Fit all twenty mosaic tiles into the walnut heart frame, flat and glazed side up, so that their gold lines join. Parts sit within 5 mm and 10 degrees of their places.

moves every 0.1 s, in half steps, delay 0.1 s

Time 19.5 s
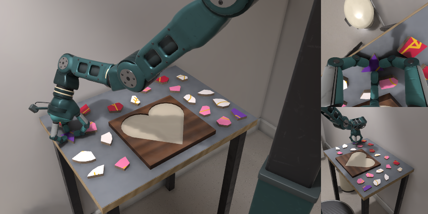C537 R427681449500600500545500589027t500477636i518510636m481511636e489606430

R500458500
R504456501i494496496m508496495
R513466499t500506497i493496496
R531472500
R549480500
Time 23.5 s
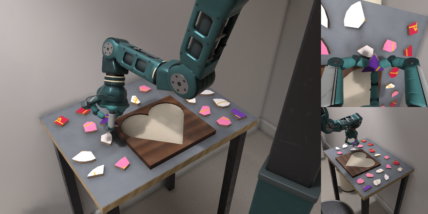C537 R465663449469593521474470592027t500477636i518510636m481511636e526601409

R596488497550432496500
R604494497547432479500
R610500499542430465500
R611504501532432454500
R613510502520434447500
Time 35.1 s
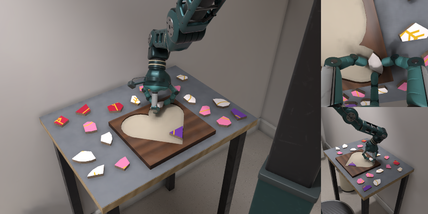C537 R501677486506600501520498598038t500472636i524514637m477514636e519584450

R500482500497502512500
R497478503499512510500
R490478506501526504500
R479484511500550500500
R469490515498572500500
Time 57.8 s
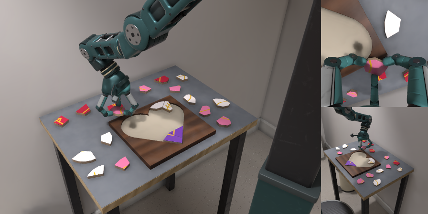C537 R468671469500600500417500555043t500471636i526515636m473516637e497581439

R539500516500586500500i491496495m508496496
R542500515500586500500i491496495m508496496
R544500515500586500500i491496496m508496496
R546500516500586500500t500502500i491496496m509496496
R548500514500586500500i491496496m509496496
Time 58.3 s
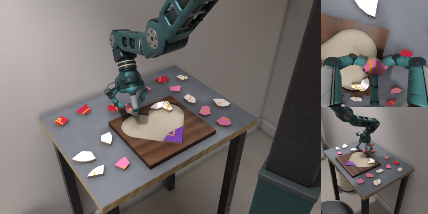C537 R479671473500600500484500599043t500471637i526515636m473516637e512588439

R550500513500586500500i491496495m509496496
R555500512500586500500t500502499i491496495m509496496
R557500510500586500500i491496495m509496496
R562500507500584500500i491496495m509496496
R566500506500584500500i491496495m509496496
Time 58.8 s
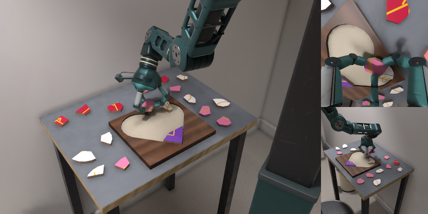C537 R494671477499600499562501579043t500471637i526515636m473516637e527596429

R569502503500586498500i491496495m509496496
R573502498500584498500i491496495m509497496
R566506494500570498500i491497495m509497496
R551512492500552498500i491497495m509497496
R530516495500530500500i491497495m509497496
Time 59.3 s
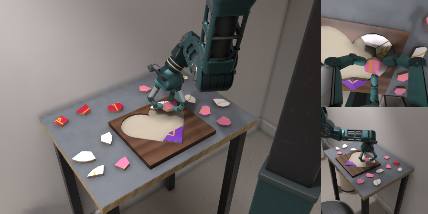C537 R513672477500600499599501516043t500471637i526515636m473516637e535601415

R515516498502514500500i491497495m509497496
Ri491497495m509497496
R500504498500500498500i491497495m509497496
R500500500i491497496m509497496
Ri491497496m509497496
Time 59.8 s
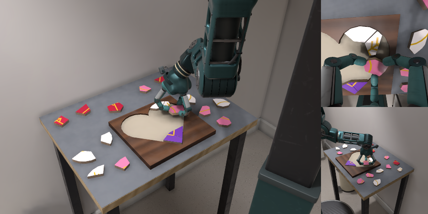C537 R516674476500600500600500506043t500471637i526515636m473516637e536601413

Ri491497496m509497496
Ri490497495m509497496
Ri490497495m509497496
Ri490497495m509497496
Ri490497495m509497495
R500504502500502500500i490497495m509497495
R499506504500506502500i490497495m509497495
R500506502i490497495m509497496
R500508500i490497495m509497496
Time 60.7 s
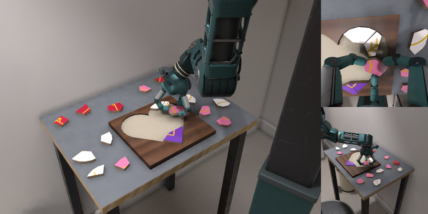C537 R516675477499600500600501504044t500471637i526515636m473516637e536601414

R501514502i490497495m509497496
R501516502i493498496m507498497
R502512500t500501500i497499499m502499499
Rt500499500i501500500m499500500
Rt500498500i501501500m499501500
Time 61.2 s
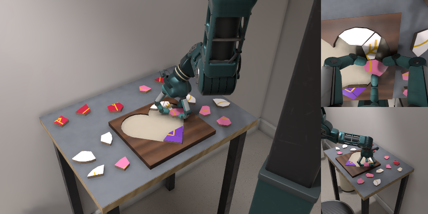C537 R516678477499600499600501504044t500471637i526515636m473516637e536601415

Rt500497500i502501500m498501502
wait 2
Rm501500499
hold
Ri501500500
hold
R500498500
R500488500500500498500
R501478502
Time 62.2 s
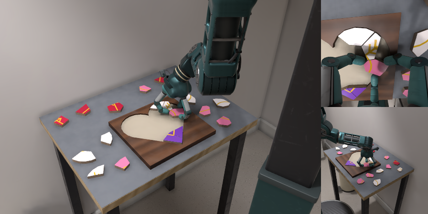C537 R516678477499600500600501503049t500468637i528516636m471516637e536601414

R510472517500506500500
R526474537500512500500
R546484569500518500500m500500499
R561496592498522500500
R555508584498520500500
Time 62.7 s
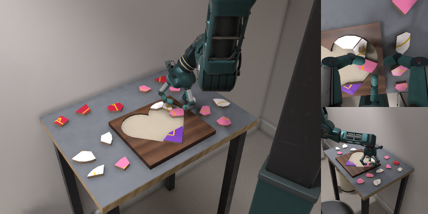C537 R524672488499600500600501493048t500468637i528516636m472516637e538598426

R541518560500514500500
R521520530
R506514508502502499500
R500506500
hold
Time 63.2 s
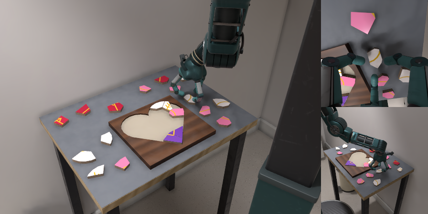C537 R531676499500600500599500484049t500467637i528516636m472516637e541594436

hold
hold
hold
hold
R500510500
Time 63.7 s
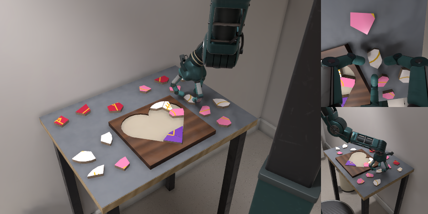C537 R531676499500600500599500484049t500467637i528516636m472516637e541594436

R501520502
R501524504
R500522502500502500500
R500512500
hold
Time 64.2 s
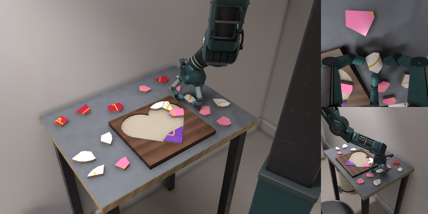C537 R531681500500600500599500483049t500467637i528516636m472516637e541592439

R500500498
Rt500502499i497499500m503498500
Rt500508499i493496500m508496500
Rt500501500i499499500m501499500
Rt500504499i495497498m505497498
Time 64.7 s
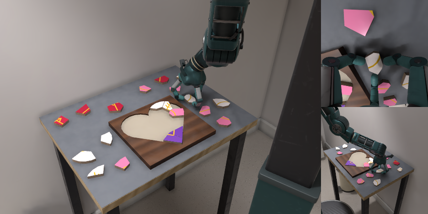C537 R531681500500600500599500483040t500472636i525514637m476514637e541592439

Rt500505497i493496496m507496496
Rt500507497i491495496m509495496
hold
Rt500505498
Rt500504498i491495495
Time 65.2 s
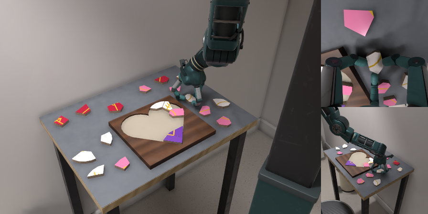C537 R531681500500600500599500483038t500473636i525514637m477513636e541592439

hold
hold
R500478500
R500456500500496500500
R496456499500484500500
R491468496500468500500
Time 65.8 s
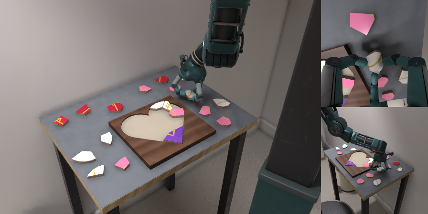C537 R531674499500600500599500489038t500473636i525514636m477513636e541594436

R484478496500444500500
R479484493498422500500
R473492491498412500500i490494495m507497496
R471498491500410502500m507497496
R471498491500412502500m507498496
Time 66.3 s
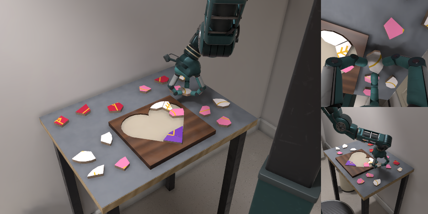C537 R525671497500600500583500556038t500473636i525514637m477513636e538589446

R471498491500412500500m507498496
R470498488500410500500m507498496
R468500488500410500500m507498496
R466500487500410500500m507498496
R465498485500410500500i490494494m507498496
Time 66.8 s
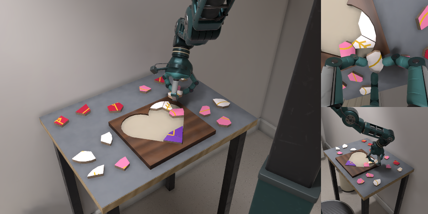C537 R517671494500600500511500599038t500473636i525514637m477513636e528583454

R463498482500412500500m507498496
R462500478500410500500m507498496
R461500476500410500500m507498496
R458500471500412500500m507498497
R455500464500412500500m507499497
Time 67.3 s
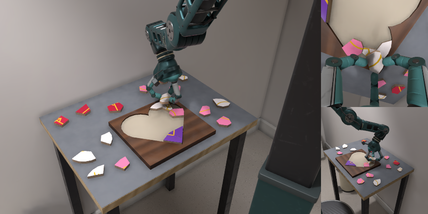C537 R506671488500600500432500574038t500473636i525514636m477513636e517587445

R457500458500412500500m507499497
R461506457500424500500m507499497
R469512459500442500500m507499497
R483516471500464500500t500503499m507499497
R493516486500484500500t500502499i491495495m506500498
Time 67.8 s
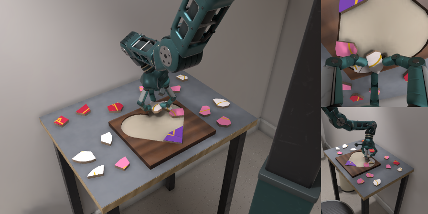C537 R497673478500600500402500520038t500473636i525514636m477513636e515594430

R497510495t500501499i492496495m505500498
R498502500500500502500i491495495m504501499
R500500500m503501499
Rm503501499
Rm503501499
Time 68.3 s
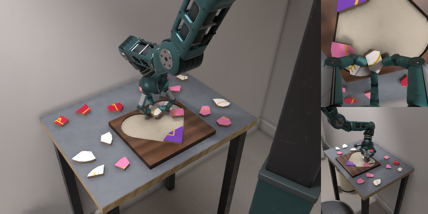C537 R497674477499600499402500518037t500472637i524514636m478512636e515594430

Rm503501499
Rm503501499
Rm503501499
Rm503501499
R499500504502502500500m503501499
R497502505505504503500i492495495m502501499
R498506501508504502500i492495495m502502499
R500510498510502501500i492495495m502502499
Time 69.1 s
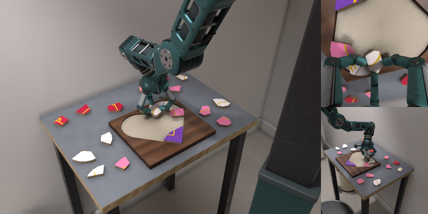C537 R496675478498600502402498520038t500472637i524514636m478513636e516594429

R500510498508500500500i493495496m503501500
R500512500i495496497m502501500
Rt500501500i498499499m501500500
Rt500499500i501500500m500500499
Ri501501500m499501500
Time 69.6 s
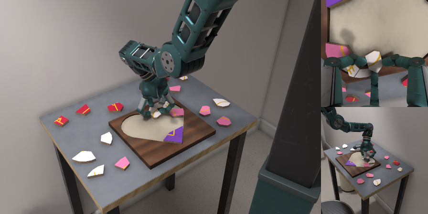C537 R496677478498600507402497520038t500471637i524514635m478513636e516595428

Rt500497500i502501500m498501500
R500500498t500498500m497502500
Rt500499500i501501501
Rm498501501
Rt500501500
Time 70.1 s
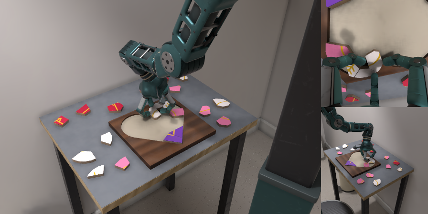C537 R496677478498600506402497520044t500469637i526515636m475515636e516595428

Rm499501501
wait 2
R500488500492500498500
R503476503486500497500t500498500i502501500m498501500
R515472508490498498500t500494505i505503505m495503505
R532476510496494499500m495503505
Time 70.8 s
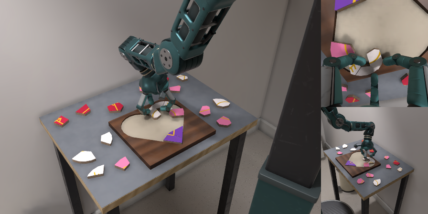C537 R498673478500600500402500519048t500468638i528516637m472516638e516594430

R568484517500488500500
R598490527500482500500
R613496533500480500500
R617500534500480500500
R619502534500480498500
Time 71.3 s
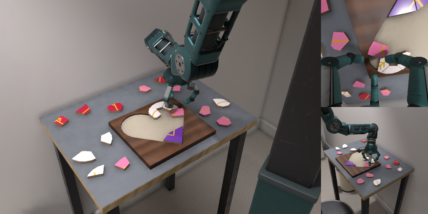C537 R523670486499600499400499504055t500464642i531518641m469518642e527597426

R617500536502478499500
R617500534502476499500
R613502533502474499500
R592512527502478499500
R565518521500484498500
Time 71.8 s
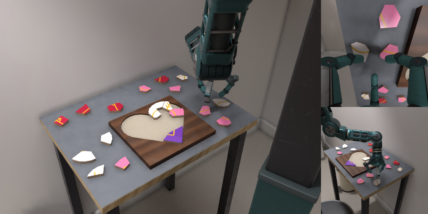C537 R554672494499600499402499482055t500464642i531518641m469518642e536597427

R536520511500492498500
R513514505502496499500
R501508502
hold
R500500500
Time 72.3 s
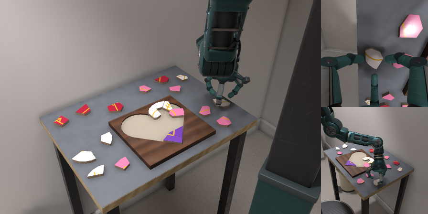C537 R559675496500600500403500478055t500464642i531518641m469518642e538597429

hold
hold
R500512500
R500524500
R502524500
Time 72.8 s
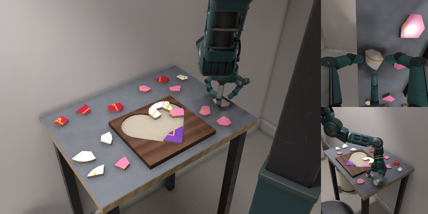C537 R559677496500600500403500478055t500464642i531518641m469518642e538596430

R500520500
R500512502
hold
R500500500
Rt500502497i498499496m502499496
Rt500506495i496498495m504498495
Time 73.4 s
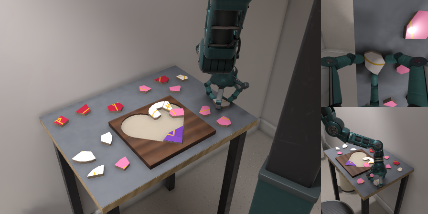C537 R559680496500600500403500478054t500464641i531518641m469518641e538596432

Ri496498496m504498496
Rt500503497i496498498m504498498
Ri496498499m504498499
Rt500498503i498499499m502499499
Rt500501503i495497498m505497498
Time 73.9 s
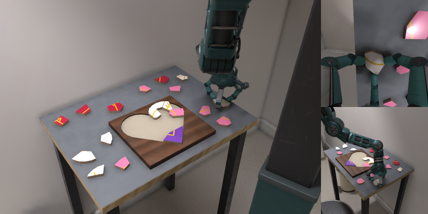C537 R559680496500600500403500478048t500468638i528516637m472516637e538596432

Rt500504501i492496496m508496496
Rt500505499m508495496
Ri492495496
hold
hold
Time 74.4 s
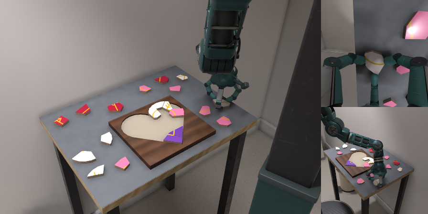C537 R559680496500600500403500478047t500468640i528516637m473516637e538596432

R500482500
R498464500
R489460495500502502500
R474464489500504502500
R439474478500506500500
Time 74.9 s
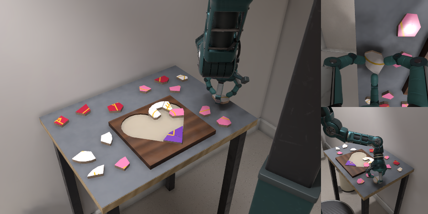C537 R556672495499600500402499479047t500468640i528516637m473516637e537597427

R407482468500508500500
R392492462498508500500
R388498461498508500500
R386500461500506500500
R387500459500504502500
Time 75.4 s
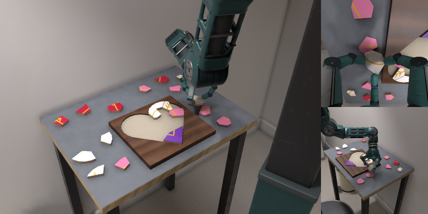C537 R528670485501600500401501486047t500468640i528516637m473516637e529599421

R387500459500504502500
R386500461
R384502460498502501500
R388502463
R410508471500502502500
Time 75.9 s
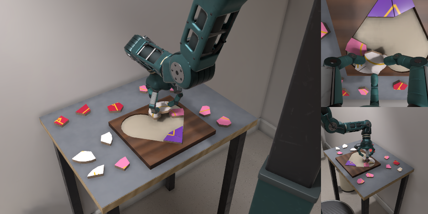C537 R497670474501600500401501488047t500468640i528516637m473516637e519597422

R437514480500502502500
R464514487
R485512494
Rt500505497m508497497
R498502500
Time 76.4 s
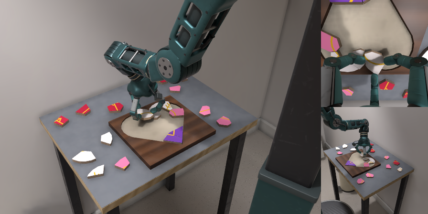C537 R487673471500600500401500489047t500468640i528516637m473516637e514596423

hold
hold
hold
R500500502504500493500m508497497
R500502502508502484500m508497497
R498508500509502482500m508497497
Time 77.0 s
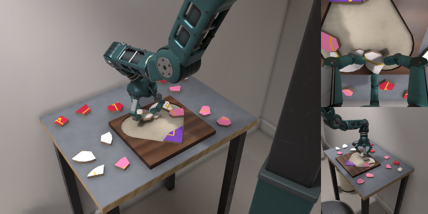C537 R487673471504600502401504489047t500468639i528516637m473516637e511595424

R499512498506500485500m508497496
R500512500504500491500m508497496
R500510500t500504498i494497497m506498497
R500506500t500501499i498499499m502499499
Rt500499501i500500501m500500501
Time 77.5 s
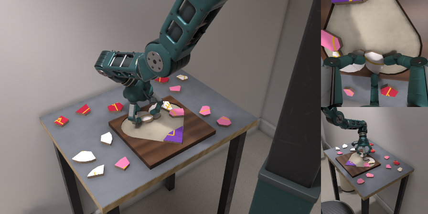C537 R487676471513599506401514490047t500468639i528516637m473516637e507592426

Rt500498502i501501502m499501502
Rt500498503i502501503m498501503
Rt500498502i502501503
Rt500499500
Rm499501500
hold
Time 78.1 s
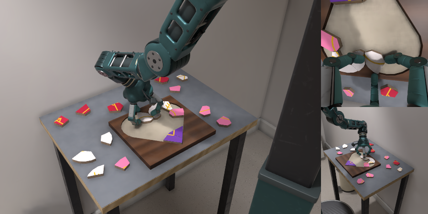C537 R487676471513599506401514490052t500465641i530517641m471517640e507592426

hold
R502492500492500515500
R501480502487498528500t500501497i499500498m500500498
R492472508491490520500t500503498i497498499m503498499
R477474517496478507500t500501498i499500498m500500499
R451486531500460500500
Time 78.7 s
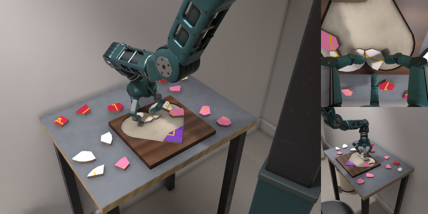C537 R486672472500600500401499484049t500467639i529516639m471517639e512595424

R434500541500448498500
R447510532500460500500t500499500
R473516516502478500500
R493512504
R500502500501498502500
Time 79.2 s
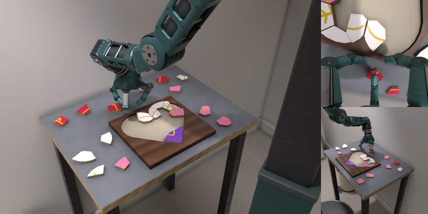C537 R474674479500600500411500454051t500466639i529517638m470517639e503590430

hold
R500500500500500500500
hold
hold
hold
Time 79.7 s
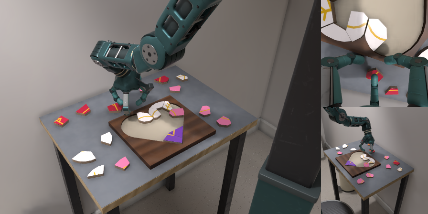C537 R474674479500600500412500453051t500466639i529517638m470517639e504590430

hold
Re503512497
R500498500e508524494
Re508532492
Re508536492
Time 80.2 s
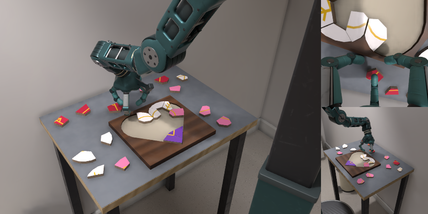C537 R474673479500600500412500453051t500466639i529517638m470517639e505594429

Re508540492
Re508544494
Re506544493
Re505544495
Re503544497
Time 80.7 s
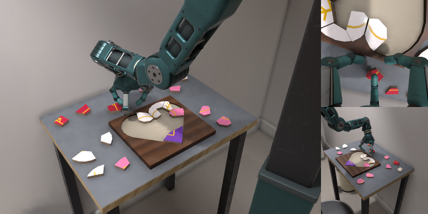C537 R474673479500600500412500453051t500466639i529517638m470517639e507606427

Re502542499
R500500500e500538498
Re500534500
Re500528500
R500502500e500522502
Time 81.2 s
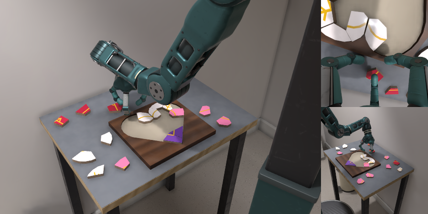C537 R474673479500600500412500453051t500466639i529517638m470517639e508616426

Re500514502
hold
hold
hold
hold
R483494518500504500500
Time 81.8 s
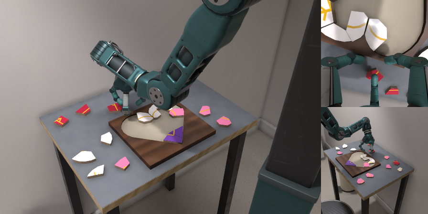C537 R474673479500600500412500453051t500466639i529517638m470517639e508618426

R464486538500508500500
R447484553500514500500
R441490553500522498500
R457506522500536498500
R481522487500544500500
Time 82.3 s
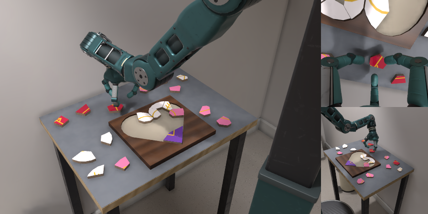C537 R463671490500600500406500467051t500466639i529517638m470517639e493604440

R497524481500530500500
R500516492500512502500
R500508498
R500504500500500500500
hold
